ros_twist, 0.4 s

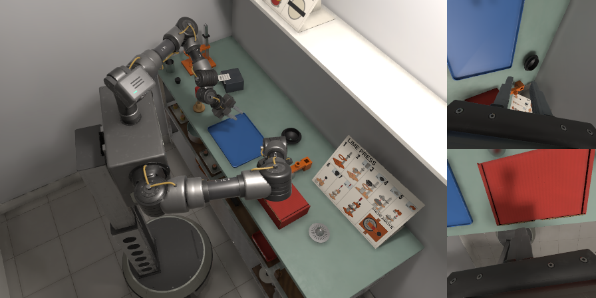R 529 -108 184, -3 7 -100, 30 -95 -8, 0. L 510 261 227, 69 -11 -72, 72 18 66, 33. Base. Camera 137 -813 1531, 16 56 -81, 96 -27 0

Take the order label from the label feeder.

right_twist: {linear: {x: 0.134, y: -0.020, z: -0.048}, angular: {x: -0.01, y: 0.00, z: -0.08}}
right_gripper: {position: 0.000}
left_twist: {linear: {x: 0.017, y: 0.265, z: 0.007}, angular: {x: 0.05, y: -0.09, z: -0.09}}
left_gripper: {position: 0.033}
cmd_vel: {linear: {x: 0.000, y: 0.000}, angular: {z: 0.000}}
